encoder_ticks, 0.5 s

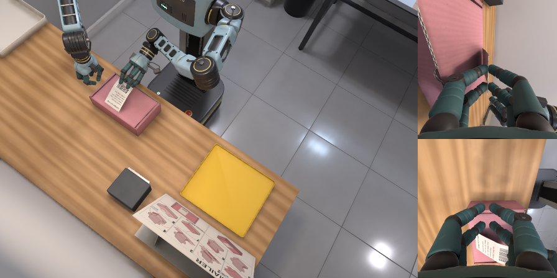R joints 108 22 -108 77 -71 85 51, 536 -99 132, -2 0 -100, -100 0 2, 5, tips 19 -11 132, 19 11 131, -19 11 131, -19 -11 131. L joints 93 19 -112 128 -165 101 114, 474 21 131, 93 0 -36, 36 -1 93, 0, tips 18 7 131, 19 -5 131, -19 -6 131, -19 7 131. Torso joints 596. Base. Camera 905 594 1215, -37 -14 -92, -56 82 10
3280,2301,820,2921,1245,3010,2626,5,19,-11,132,19,11,131,-19,11,131,-19,-11,131,3107,2270,778,3509,176,3200,3343,0,18,7,131,19,-5,131,-19,-6,131,-19,7,131,596,0,0,2048

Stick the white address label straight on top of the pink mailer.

3238,2120,833,2751,1251,3005,2649,6,19,-11,132,19,11,131,-19,11,131,-19,-12,131,3179,2235,715,3494,283,3127,3423,0,18,4,130,19,0,129,-19,-1,129,-19,2,128,596,0,0,2048
